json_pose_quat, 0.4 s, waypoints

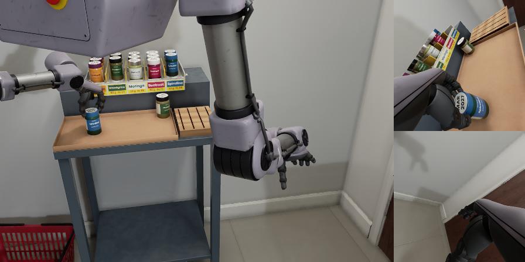R 513 -245 741, 18 -21 -96, 98 -6 20, 96, tips 15 -12 123, 26 105 124, 5 106 125, -16 106 122, -40 102 103. L 361 438 871, 2 22 -97, -100 8 0, 45, tips 15 -15 125, 23 -76 126, 5 -75 126, -11 -40 66, -27 -38 59. Base. Camera -425 -476 1365, 76 46 -45, 51 -86 -2
{"right": {"position": [0.513, -0.245, 0.741], "rotation": [0.139, 0.727, 0.672, -0.003], "gripper": 0.096, "thumb": [0.015, -0.012, 0.123], "index": [0.026, 0.105, 0.124], "middle": [0.005, 0.106, 0.125], "ring": [-0.016, 0.106, 0.122], "little": [-0.040, 0.102, 0.103]}, "left": {"position": [0.361, 0.438, 0.871], "rotation": [0.082, -0.675, 0.729, 0.077], "gripper": 0.045, "thumb": [0.015, -0.015, 0.125], "index": [0.023, -0.076, 0.126], "middle": [0.005, -0.075, 0.126], "ring": [-0.011, -0.040, 0.066], "little": [-0.027, -0.038, 0.059]}, "base": [0.000, 0.000, 0.000]}

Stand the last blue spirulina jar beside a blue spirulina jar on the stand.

{"left": {"position": [0.367, 0.435, 0.894], "gripper": 0.027, "thumb": [0.017, -0.045, 0.118], "index": [0.022, -0.062, 0.123], "middle": [0.005, -0.061, 0.121], "ring": [-0.011, -0.040, 0.063], "little": [-0.027, -0.038, 0.056]}}
